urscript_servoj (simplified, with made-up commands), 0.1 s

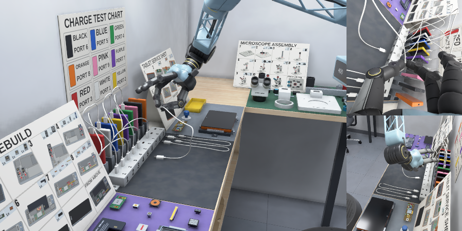R joints -17 69 -55 109 -66 -91 68, 764 -77 178, 50 61 -62, 74 8 67, 0, tips 0 -10 173, 30 94 176, 0 13 176, -30 95 176. Torso joints 590. Base. Camera 640 1054 574, 7 -93 -36, -100 -8 1
servoj([-0.3027, 1.1966, -0.9621, 1.8998, -1.1599, -1.5936, 1.1800])
rq_move(255)
set_thumb([0.000, -0.010, 0.173])
set_index([0.030, 0.094, 0.176])
set_middle([0.000, 0.013, 0.176])
set_ring([-0.030, 0.095, 0.176])
set_torso([0.590])
set_base([0.000, 0.000, 0.0000])

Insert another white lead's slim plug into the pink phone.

servoj([-0.2697, 1.1648, -0.9157, 1.9164, -1.1235, -1.5865, 1.3319])
set_thumb([0.000, 0.008, 0.165])
set_middle([0.000, -0.021, 0.157])
set_base([0.000, 0.000, -0.0002])
